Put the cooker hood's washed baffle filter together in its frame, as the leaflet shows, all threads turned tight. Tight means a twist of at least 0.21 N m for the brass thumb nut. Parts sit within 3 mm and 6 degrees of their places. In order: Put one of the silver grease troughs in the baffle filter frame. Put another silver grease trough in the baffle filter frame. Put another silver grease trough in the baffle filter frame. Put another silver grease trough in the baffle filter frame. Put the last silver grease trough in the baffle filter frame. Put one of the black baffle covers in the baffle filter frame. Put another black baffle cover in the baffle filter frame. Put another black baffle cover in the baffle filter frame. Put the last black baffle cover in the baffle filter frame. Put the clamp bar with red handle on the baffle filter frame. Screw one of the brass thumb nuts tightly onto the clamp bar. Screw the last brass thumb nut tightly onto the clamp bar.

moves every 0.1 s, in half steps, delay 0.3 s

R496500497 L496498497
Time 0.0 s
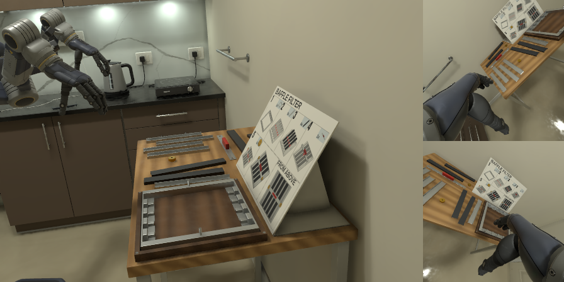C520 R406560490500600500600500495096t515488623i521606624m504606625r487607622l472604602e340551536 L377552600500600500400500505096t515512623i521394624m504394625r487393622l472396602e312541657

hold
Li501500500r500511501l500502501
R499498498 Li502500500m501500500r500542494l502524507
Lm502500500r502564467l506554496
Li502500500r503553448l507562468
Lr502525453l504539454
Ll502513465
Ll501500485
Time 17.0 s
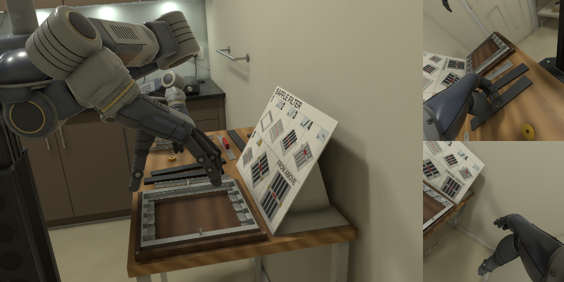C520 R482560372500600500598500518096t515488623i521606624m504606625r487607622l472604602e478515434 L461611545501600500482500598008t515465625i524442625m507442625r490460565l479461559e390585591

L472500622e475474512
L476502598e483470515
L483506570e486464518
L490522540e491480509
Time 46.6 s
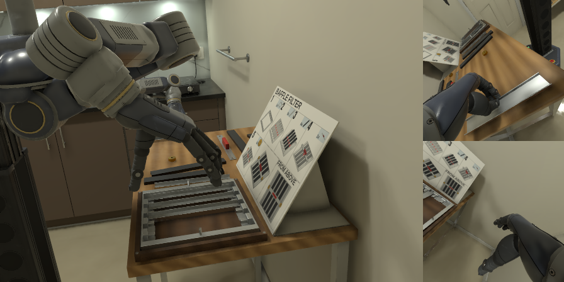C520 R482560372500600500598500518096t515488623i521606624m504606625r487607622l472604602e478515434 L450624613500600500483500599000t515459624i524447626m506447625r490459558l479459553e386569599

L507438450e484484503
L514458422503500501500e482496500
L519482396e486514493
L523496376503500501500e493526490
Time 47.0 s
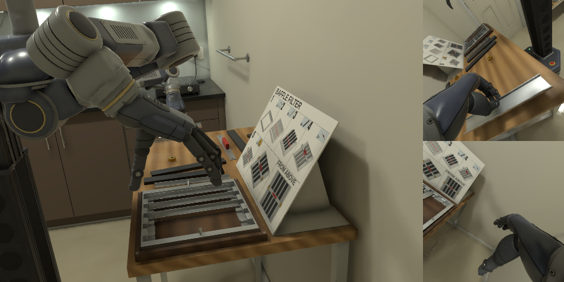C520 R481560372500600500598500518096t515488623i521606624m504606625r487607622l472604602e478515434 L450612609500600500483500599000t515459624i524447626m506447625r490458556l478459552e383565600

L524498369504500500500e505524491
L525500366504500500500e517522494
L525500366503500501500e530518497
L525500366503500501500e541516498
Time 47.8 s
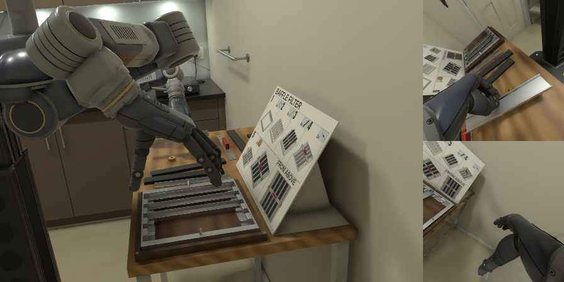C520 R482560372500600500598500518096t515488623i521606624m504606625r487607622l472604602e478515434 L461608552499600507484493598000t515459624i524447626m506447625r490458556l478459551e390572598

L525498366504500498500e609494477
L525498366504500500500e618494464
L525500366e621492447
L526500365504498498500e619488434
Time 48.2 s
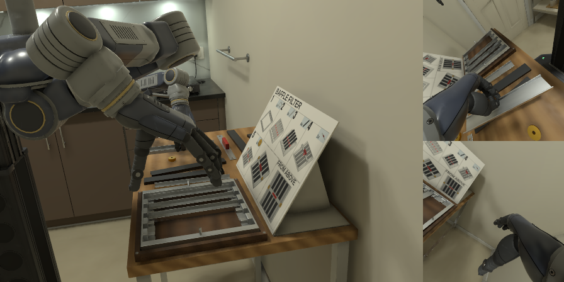C520 R482560372500600500598500518096t515488623i521606624m504606625r487607622l472604602e478515434 L466608527498600510484490598000t515459624i524448625m506447625r490457556l478459551e412571595

L526500365504498498500e617484420
L527498367504500498500e608484406
L526498368504500498500e596484394
L526500368504500498500e583478387
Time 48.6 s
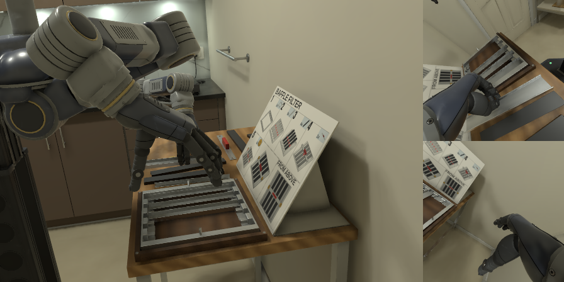C520 R482560372500600500598500518096t515488623i521606624m504606625r487607622l472604602e478515434 L471608497497599513484486598000t515459624i524448625m506447625r490457556l478459551e438568580

L527500367504500498500e570480378
L525498373502500499500e554482377
L523498385502500499500e538482384
L519500409502500499500e523484405
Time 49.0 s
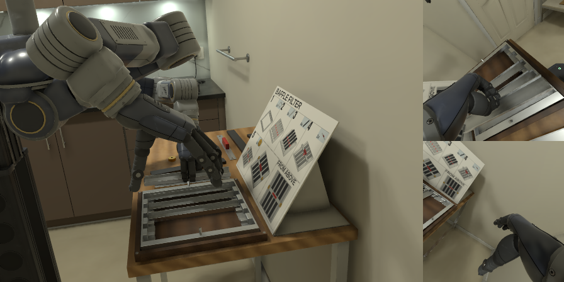C520 R482560372500600500598500518096t515488623i521606624m504606625r487607622l472604602e478515434 L477608468497599517484483597000t515459624i524448625m506447625r490457556l478459551e457564555

L513504438
L509514467
L504532489501500497500
L500538500
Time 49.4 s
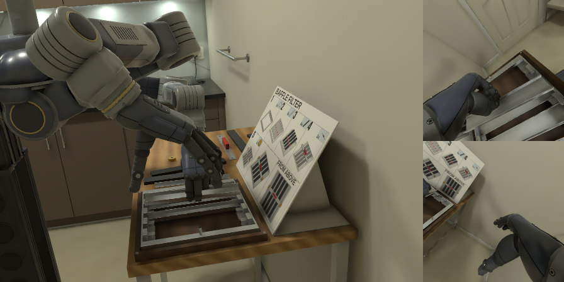C520 R482560372500600500598500518096t515488623i521606624m504606625r487607622l472604602e478515434 L481609445496598519484481597000t515459624i524448625m506447625r490457556l478459551e463561534

L498530501
L498518501
hold
hold
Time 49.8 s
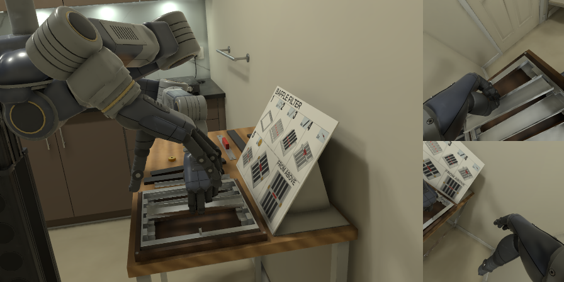C520 R482560372500600500598500518096t515488623i521606624m504606625r487607622l472604602e478515434 L482616442497598519484480597000t515459624i524448625m506447625r490457556l478459551e462564532

hold
L499498503
L499498503500498500500
L498500501498494501500
L497504499497490499500
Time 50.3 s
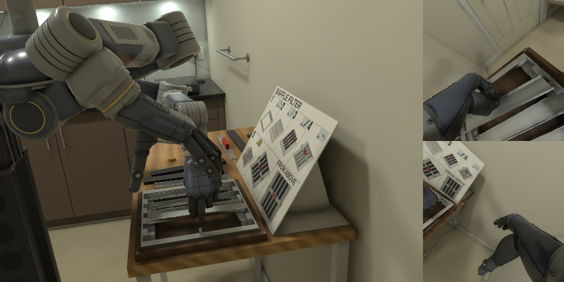C520 R482560372500600500598500518096t515488623i521606624m504606625r487607622l472604602e478515434 L482617442498598519484481597000t515459624i524448625m506447625r490457556l478459551e462565532

L498510501499492498500
L499518503
L498518501
L497514499
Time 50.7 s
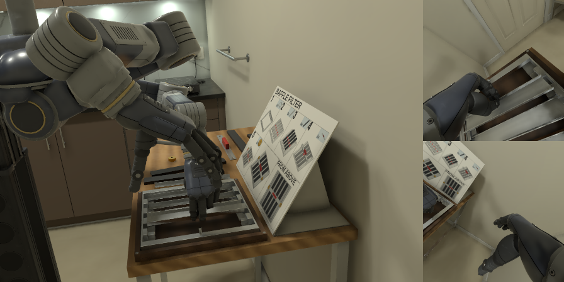C520 R482560372500600500598500518096t515488623i521606624m504606625r487607622l472604602e478515434 L482618441497598518479481596000t515459624i524448625m506447625r490457556l478459551e461566533

L499508494
L500502491497500499500
L498500496486500498500e495510518
L496502506473500495500t501486495i497510496m500507497
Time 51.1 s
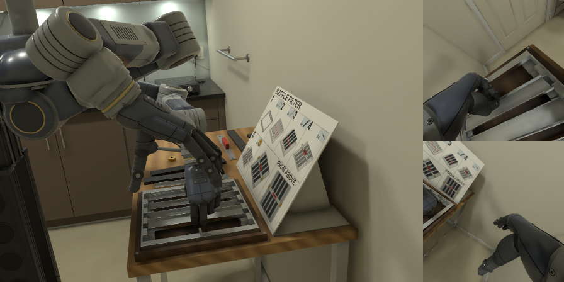C520 R482560372500600500598500518096t515488623i521606624m504606625r487607622l472604602e478515434 L482622441497598518479481596000t515459624i524448625m506447625r490457556l478459551e461567532

L495502509473500495500
L495502509479500497500
L498500505488500497500t502484494m500506497
hold
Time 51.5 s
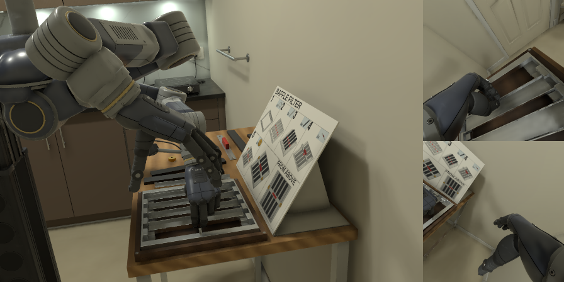C520 R482560372500600500598500518096t515488623i521606624m504606625r487607622l472604602e478515434 L482623440499600504478496598000t515460624i523449625m506448625r490457556l478459551e458572539

L496500502
hold
Lt502489496i498507497m499504498
Lt500496499i499502499m500501499
Lt500501500i500499500m500499500
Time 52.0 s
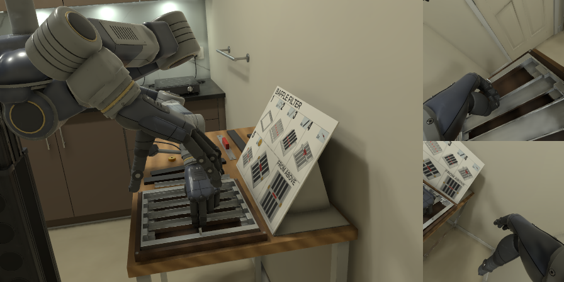C520 R482560372500600500598500518096t515488623i521606624m504606625r487607622l472604602e478515434 L482623441500600498478502598000t515460624i523449625m506447625r490457556l478459551e457575542

Lt500503500i500498500m500498500
Lt500504500i500497500m500497500
Lt500504500i500497500m500497500
hold
Lt500503500
L498498501t500503501
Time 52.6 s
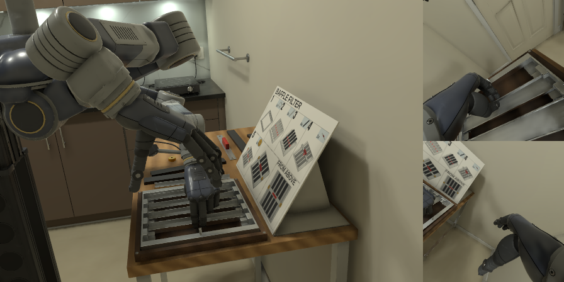C520 R482560372500600500598500518096t515488623i521606624m504606625r487607622l472604602e478515434 L482623441500600498478502598003t515463624i523445625m506444625r490457556l478459551e457575542

L498490501
L497476504t500503501
L496454506t501499500i500498500m500499500r500500503l500501502
L497442512r500501504l500502505e511470513
L495454531500502500500r500502507
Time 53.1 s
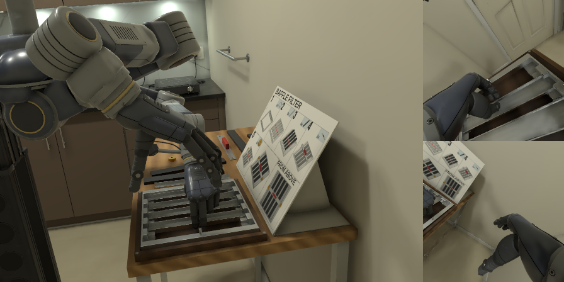C520 R482560372500600500598500518096t515488623i521606624m504606625r487607622l472604602e478515434 L482621441500600498478502598008t514466625i523444626m506443625r490457556l478459551e457574542

L493476559t500499500
L489490587500502500500r500500504l501500502
L485496612501504502500r500500502l501500502e457510591
L482498624501506502500r500500502e446508597
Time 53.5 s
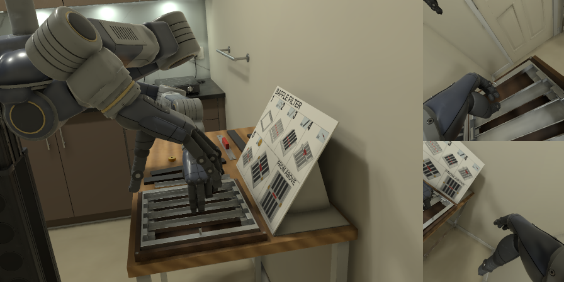C520 R482560372500600500598500518096t515488623i521606624m504606625r487607622l472604602e478515434 L482612446501600498479502598008t515465624i523442626m506442625r490459561l478461556e457570549

L482500628503506501500l500500502e435512595
L482500628503506501500r500500502e425512589
L483500628e419508581
L484500620503504501500r500501501e421506567
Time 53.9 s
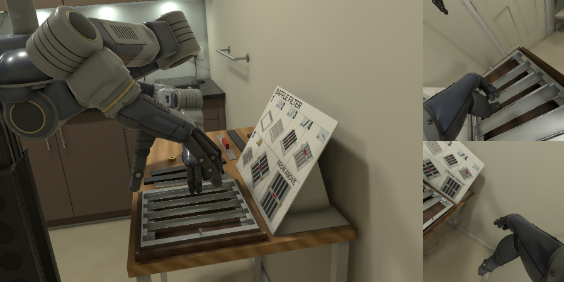C520 R482560372500600500598500518096t515488623i521606624m504606625r487607622l472604602e478515434 L479611471500600498482502598008t515465625i523442626m506442625r490459564l479461558e445573570

L486502611503506501500e428504552
L490504585e444502536
L492510557e461504521
L495526531e477510507
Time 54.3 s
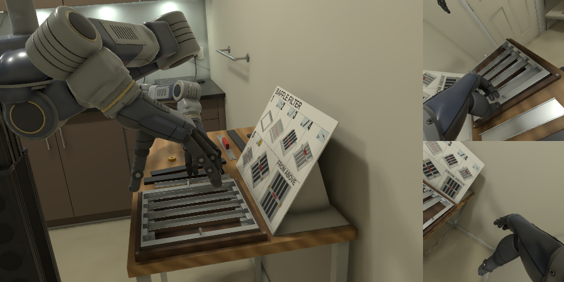C520 R482560372500600500598500518096t515488623i521606624m504606625r487607622l472604602e478515434 L476611498500600499485501599008t515465625i523442626m506442625r490460566l478461559e427575586

L497540512
L499536503
L498522501
L497510499
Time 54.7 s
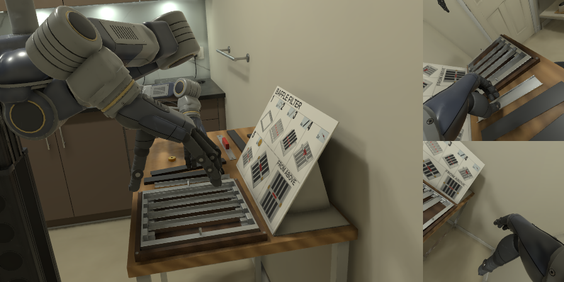C520 R482560372500600500598500518096t515488623i521606624m504606625r487607622l472604602e478515434 L475615509500600500486500599008t515465625i523442626m506442625r490460566l478461559e420577588

hold
L497500499500502500500
hold
L500498500
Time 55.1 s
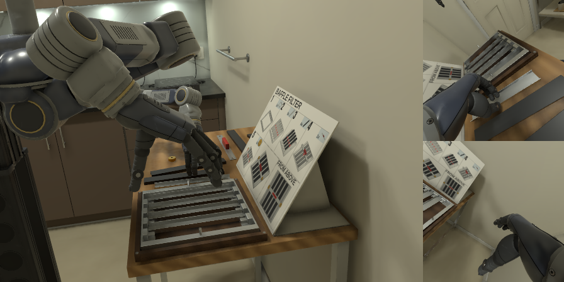C520 R482560372500600500598500518096t515488623i521606624m504606625r487607622l472604602e478515434 L475620509500600500486500599008t515465625i523442626m506442625r490460566l478461559e419579588

L500500500
L498514501
L498528501
L498528501
